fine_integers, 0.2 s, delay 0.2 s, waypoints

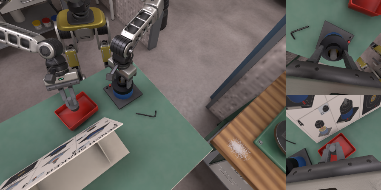R 602 -72 124, 57 5 -82, 9 -100 0, 17. L 533 146 104, 0 0 -100, -82 -58 0, 63. Camera 947 69 741, -45 20 -87, 26 96 9
60169,-7153,12410,-29666,-1351,-9314,1686,53319,14606,10430,-27859,14427,-38,6302

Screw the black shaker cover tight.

60167,-7143,12432,-29665,-1352,-9318,0,53255,14616,10485,-31335,1393,-12,6302
